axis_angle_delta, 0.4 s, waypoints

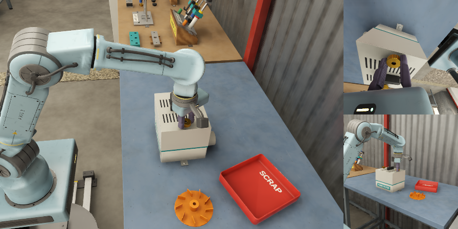R 569 -40 165, 0 0 -100, -85 -52 0, 28. Base. Camera 437 -581 715, 13 72 -68, 99 -15 3

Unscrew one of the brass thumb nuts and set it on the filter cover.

position: 0.2 -0.2 0.0; rotation: 0.04 0.01 1.00 15.1; gripper: 3.9
base: 0.0 0.0 0.0
